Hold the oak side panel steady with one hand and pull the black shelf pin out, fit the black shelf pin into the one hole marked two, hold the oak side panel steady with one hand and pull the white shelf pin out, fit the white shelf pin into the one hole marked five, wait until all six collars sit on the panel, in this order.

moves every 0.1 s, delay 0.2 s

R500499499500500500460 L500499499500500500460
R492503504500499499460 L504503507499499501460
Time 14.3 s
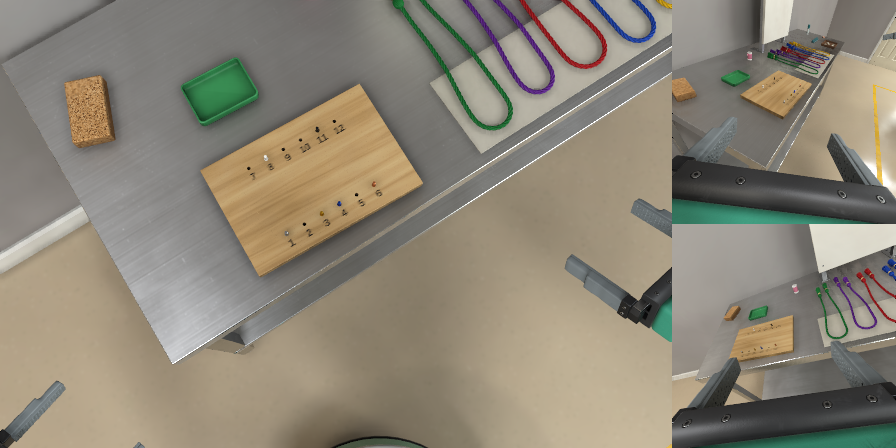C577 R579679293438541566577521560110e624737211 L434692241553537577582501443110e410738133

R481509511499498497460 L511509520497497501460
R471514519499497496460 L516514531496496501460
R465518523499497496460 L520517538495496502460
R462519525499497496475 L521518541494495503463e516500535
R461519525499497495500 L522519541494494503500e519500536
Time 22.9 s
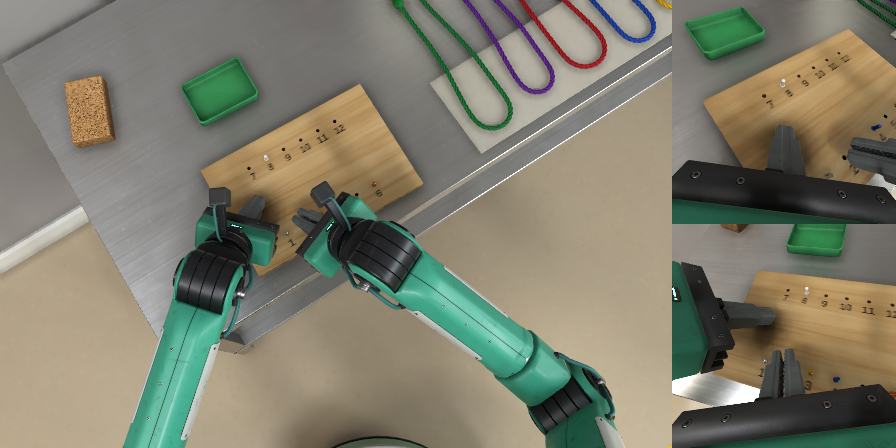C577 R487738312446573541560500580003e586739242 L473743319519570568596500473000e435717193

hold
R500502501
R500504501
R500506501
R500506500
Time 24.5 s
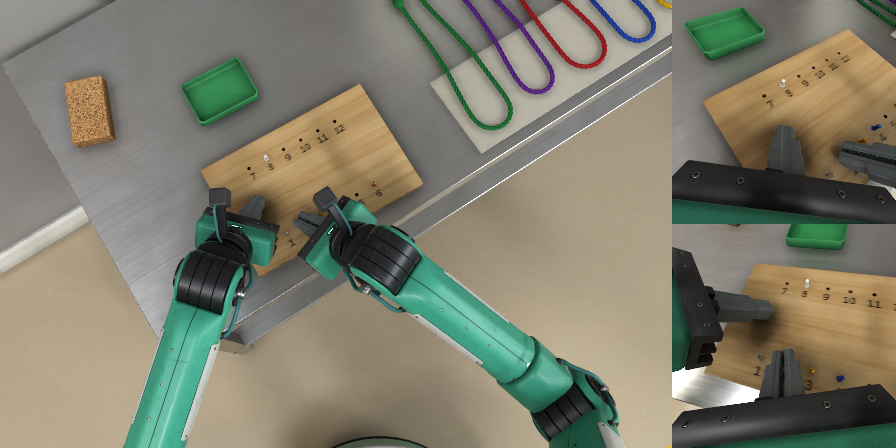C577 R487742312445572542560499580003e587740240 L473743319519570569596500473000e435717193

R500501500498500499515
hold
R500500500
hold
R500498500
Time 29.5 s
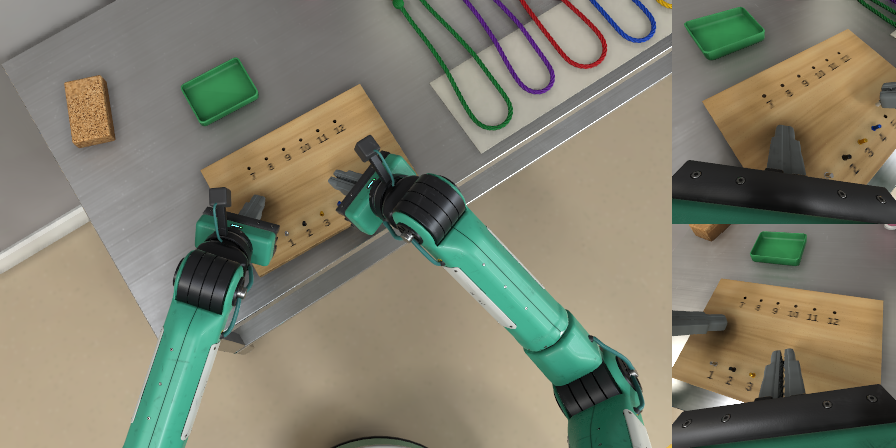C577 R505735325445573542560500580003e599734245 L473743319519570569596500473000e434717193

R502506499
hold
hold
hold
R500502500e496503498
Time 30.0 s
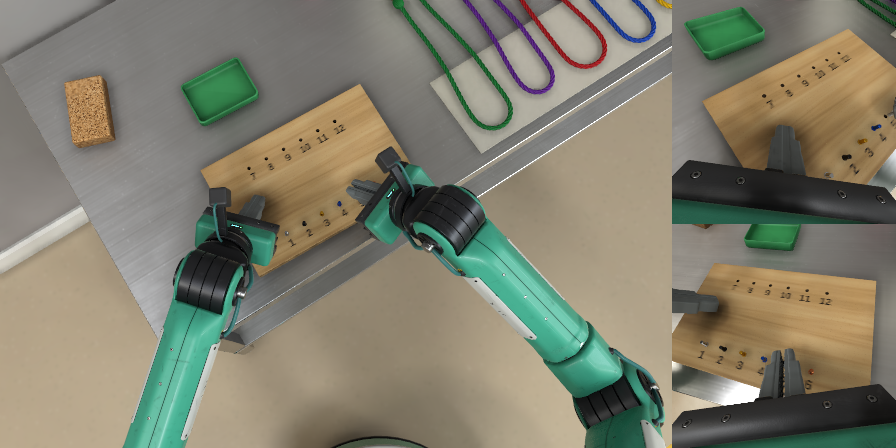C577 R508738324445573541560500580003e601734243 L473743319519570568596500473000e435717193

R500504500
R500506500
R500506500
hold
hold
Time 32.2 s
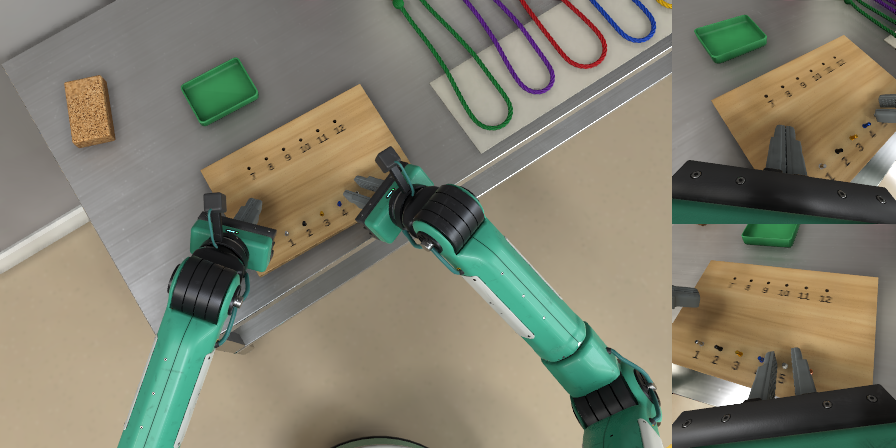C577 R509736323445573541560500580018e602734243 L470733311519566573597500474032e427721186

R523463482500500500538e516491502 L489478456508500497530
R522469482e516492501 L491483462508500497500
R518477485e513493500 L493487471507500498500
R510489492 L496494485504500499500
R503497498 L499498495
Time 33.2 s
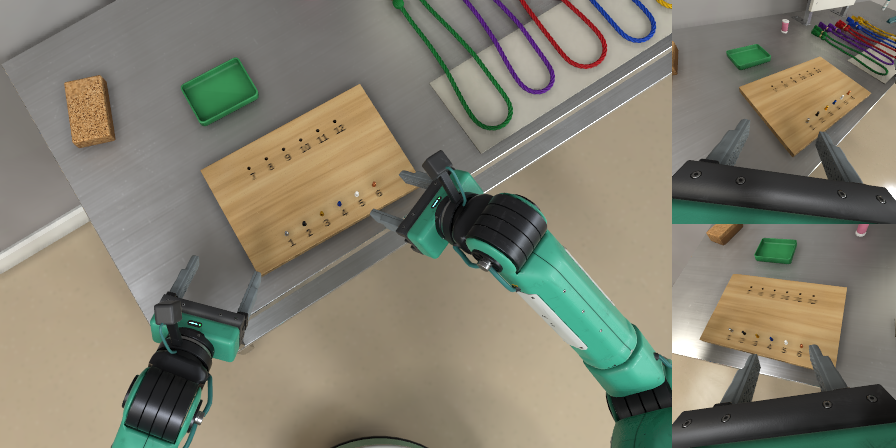C577 R521717315445573541560500580060e611729243 L464722289522553582597500474081e416730166

hold
hold
hold
hold
hold
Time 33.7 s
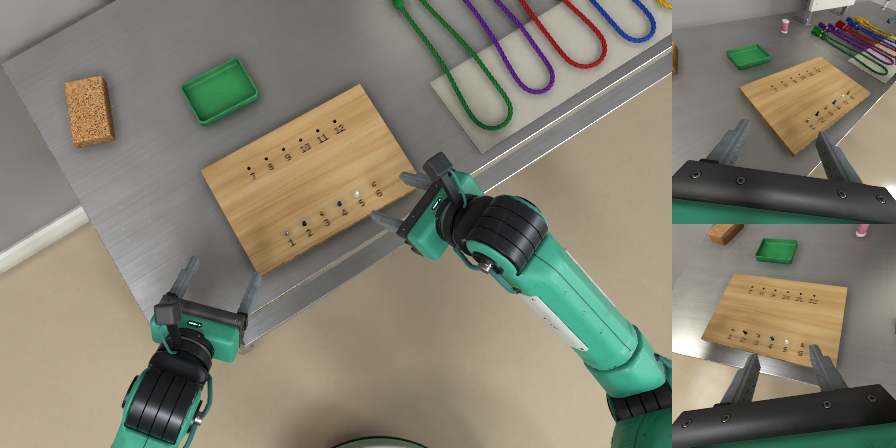C577 R521717314445573541560500580060e611729243 L464722289522553582597500474081e416730166

hold
hold
hold
hold
hold
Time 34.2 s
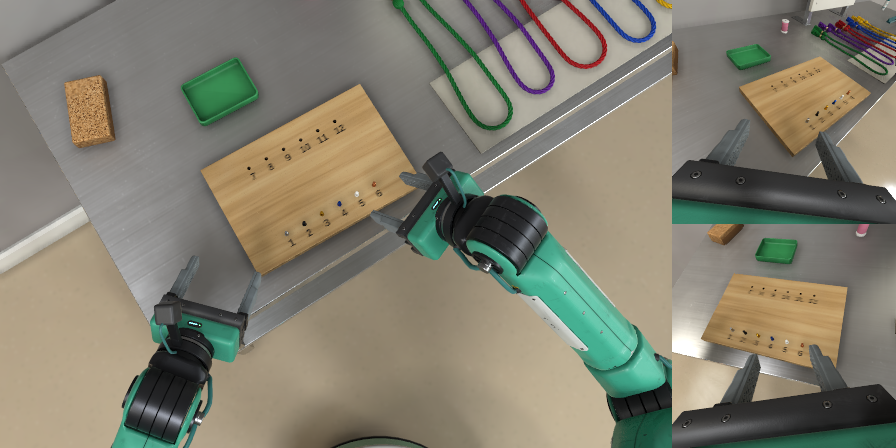C577 R521717314445573541560500580060e611729243 L464722289522553582597500474081e416730166

hold
hold
hold
hold
hold
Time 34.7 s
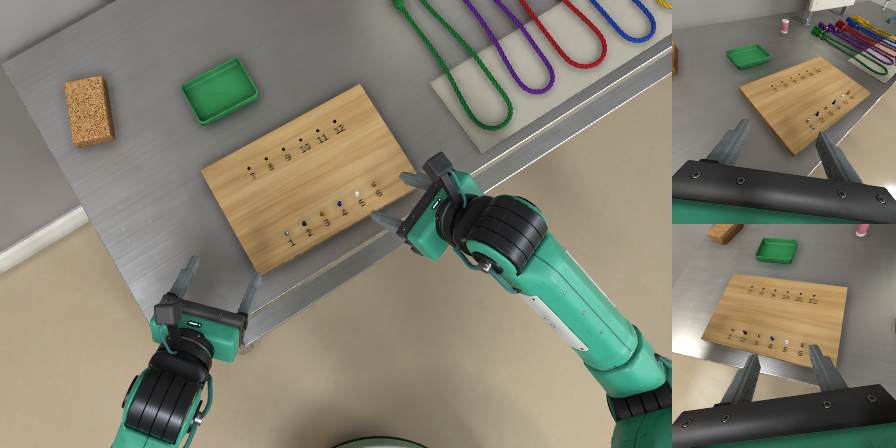C577 R521717314445573541560500580060e611729243 L464722289522553582597500474081e416730166

hold
hold
hold
hold
hold
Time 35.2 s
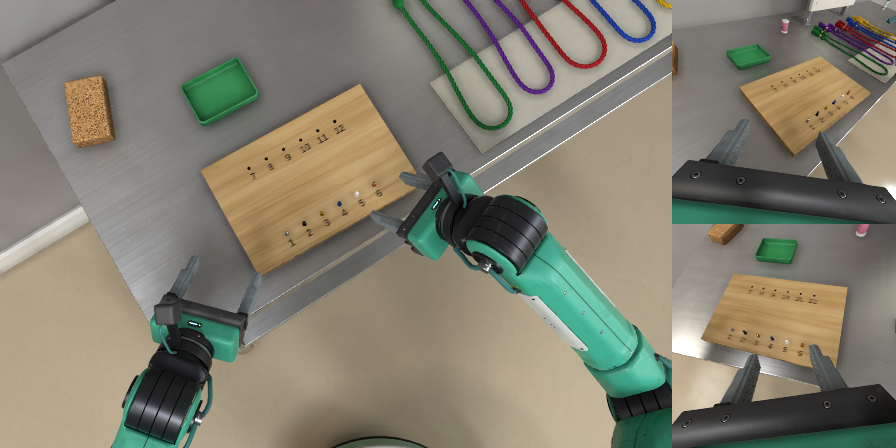C577 R521717314445573541560500580060e611729243 L464722289522553582597500474081e416730166

hold
hold
hold
hold
hold
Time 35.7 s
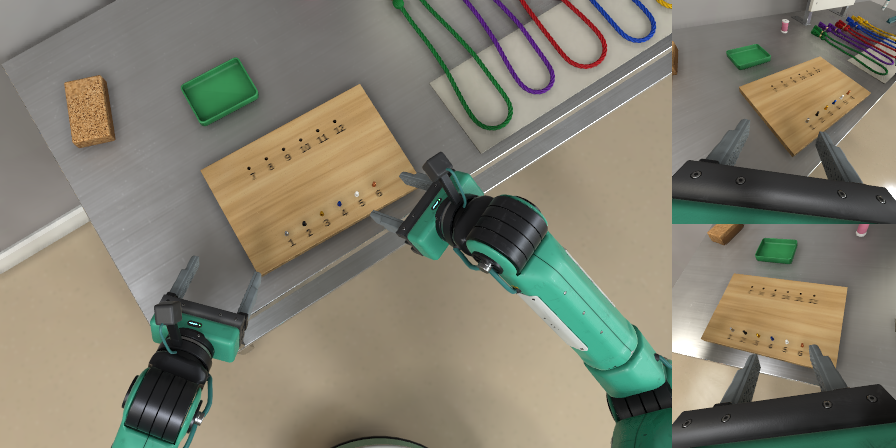C577 R521717314445573541560500580060e611729243 L464722289522553582597500474081e416730166

done
